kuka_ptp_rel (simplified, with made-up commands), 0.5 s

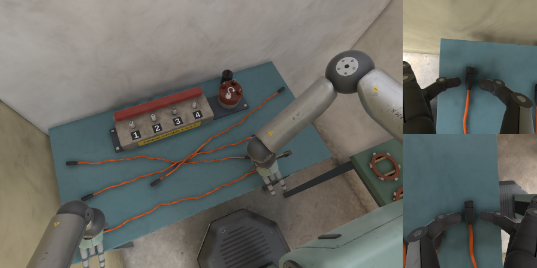R joints 87 -3 -133 102 -69 -6 15, 356 -101 12, -1 -36 -93, -100 0 1, 29, tips 0 -24 129, 23 103 129, 0 23 131, -23 103 129. L joints 76 78 -116 97 -58 -28 -71, 359 592 15, -1 36 -93, 100 0 -1, 28, tips 0 24 129, 23 -101 130, 0 -22 131, -23 -101 130. Torso joints 835. Base. Camera 223 284 927, 36 -20 -91, -37 -93 5

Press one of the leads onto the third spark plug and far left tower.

R: PTP_REL {A1 -1.49, A2 -0.49, A3 -0.88, A4 -2.10, A5 0.74, A6 -0.53, A7 -1.01}
R: GRIP(29.3)
R: SET_thumb({thumb_x 0.0, thumb_y -1.0, thumb_z 0.3})
L: PTP_REL {A1 -1.52, A2 -1.28, A3 -0.44, A4 -1.60, A5 2.03, A6 0.23, A7 -0.26}
